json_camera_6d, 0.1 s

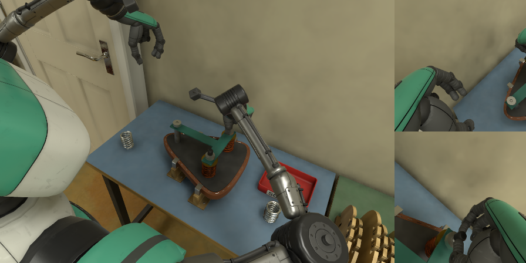R 107 -9 794, 0 70 71, 40 -65 64, 3, tips 18 34 107, 18 59 109, 6 44 65, -10 41 57, -21 41 52. L -132 -202 673, -2 72 69, -68 49 -54, 40, tips 15 -20 124, 24 -74 125, 6 -75 125, -10 -40 66, -22 -39 59. Base. Camera 1514, 2 -73 -69
{"right": {"position": [0.107, -0.009, 0.794], "rotation": [-0.916, -0.288, 0.278, 0.401, -0.653, 0.642], "gripper": 0.003, "thumb": [0.018, 0.034, 0.107], "index": [0.018, 0.059, 0.109], "middle": [0.006, 0.044, 0.065], "ring": [-0.010, 0.041, 0.057], "little": [-0.021, 0.041, 0.052]}, "left": {"position": [-0.132, -0.202, 0.673], "rotation": [0.729, 0.485, -0.484, -0.684, 0.492, -0.538], "gripper": 0.040, "thumb": [0.015, -0.020, 0.124], "index": [0.024, -0.074, 0.125], "middle": [0.006, -0.075, 0.125], "ring": [-0.010, -0.040, 0.066], "little": [-0.022, -0.039, 0.059]}, "base": [0.000, 0.000, 0.000]}

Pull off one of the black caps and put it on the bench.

{"right": {"position": [0.106, -0.013, 0.789], "rotation": [-0.916, -0.289, 0.278, 0.401, -0.652, 0.643], "gripper": 0.000, "thumb": [0.020, 0.054, 0.094], "index": [0.023, 0.039, 0.094], "middle": [0.006, 0.045, 0.063], "ring": [-0.010, 0.042, 0.056], "little": [-0.021, 0.041, 0.051]}, "left": {"position": [-0.133, -0.201, 0.672], "rotation": [0.729, 0.485, -0.484, -0.685, 0.493, -0.537], "gripper": 0.040, "thumb": [0.015, -0.019, 0.124], "index": [0.024, -0.074, 0.125], "middle": [0.006, -0.075, 0.125], "ring": [-0.010, -0.040, 0.065], "little": [-0.021, -0.039, 0.060]}, "base": [0.000, 0.000, 0.000]}
